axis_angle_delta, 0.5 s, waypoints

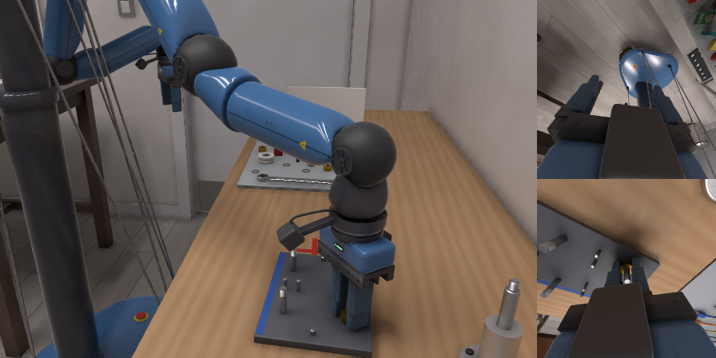R 210 -760 26, 0 0 -100, 0 -100 0, 21. L 277 250 87, 0 0 -100, 0 -100 0, 94. Base. Camera -118 -1153 427, 43 82 -38, 89 -47 0

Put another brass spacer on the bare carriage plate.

right position: 0.0 0.0 0.4; gripper: 3.3
left position: 0.0 0.0 0.0
base: 0.0 0.0 0.0
